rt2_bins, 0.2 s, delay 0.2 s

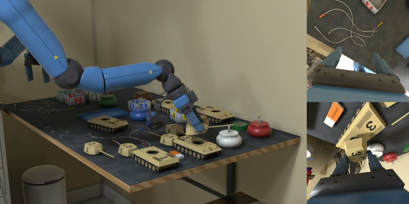R 658 -445 99, 38 -38 -85, 71 70 0, 55. L 516 469 159, 8 3 -100, 33 -94 -1, 94. Base. Camera -430 -1551 557, 61 76 -23, 77 -63 -3

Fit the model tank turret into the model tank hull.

0 128 127 124 128 128 128 132 128 128 128 128 128 128 0 128 128 128
